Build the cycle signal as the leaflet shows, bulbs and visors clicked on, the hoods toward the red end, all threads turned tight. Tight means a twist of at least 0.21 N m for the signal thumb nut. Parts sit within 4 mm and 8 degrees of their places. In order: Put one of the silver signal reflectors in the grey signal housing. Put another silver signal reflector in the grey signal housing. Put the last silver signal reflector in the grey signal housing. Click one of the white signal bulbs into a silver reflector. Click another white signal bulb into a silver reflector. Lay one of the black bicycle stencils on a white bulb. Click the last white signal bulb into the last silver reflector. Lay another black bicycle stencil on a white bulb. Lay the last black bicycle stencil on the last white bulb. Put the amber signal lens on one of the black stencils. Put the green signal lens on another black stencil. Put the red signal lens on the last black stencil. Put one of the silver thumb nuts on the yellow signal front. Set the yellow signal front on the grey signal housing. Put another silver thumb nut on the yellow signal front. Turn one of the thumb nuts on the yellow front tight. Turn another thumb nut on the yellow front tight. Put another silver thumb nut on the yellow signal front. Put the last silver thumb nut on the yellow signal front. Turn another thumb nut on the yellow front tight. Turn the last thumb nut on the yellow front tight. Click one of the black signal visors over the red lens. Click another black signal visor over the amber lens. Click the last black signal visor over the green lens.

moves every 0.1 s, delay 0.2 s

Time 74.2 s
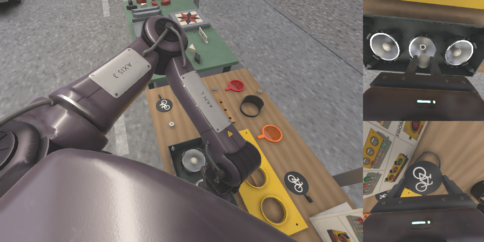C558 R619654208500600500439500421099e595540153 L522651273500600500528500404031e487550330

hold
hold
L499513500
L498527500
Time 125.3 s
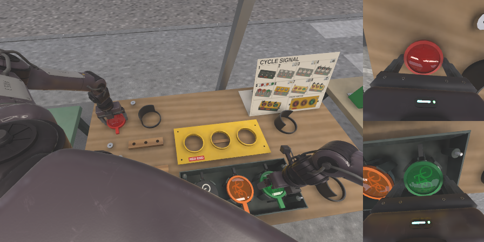C558 R588666279500600500599500512105e622554227 L411684367500600500596500527099e399558318

R501499499
R501494499 L501494498
R500485499 L502483497
R500476499500500501500 L510474491
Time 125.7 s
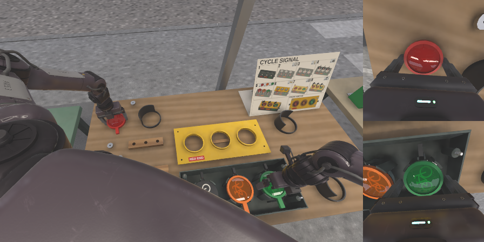C558 R588665279500600500599500512110e622554227 L411684367500600500596500527099e399558317

R500469498 L523472479500501500500
R501473498 L534475470
R501487498 L540480466500502500500
L543486464
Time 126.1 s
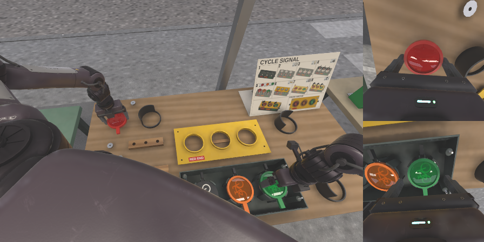C558 R588653279500600500599500512110e623549223 L420673359500600500597500526099e392553310

L543489464500501500500
L542490464500502500500
L542489463
L543489463499502500500
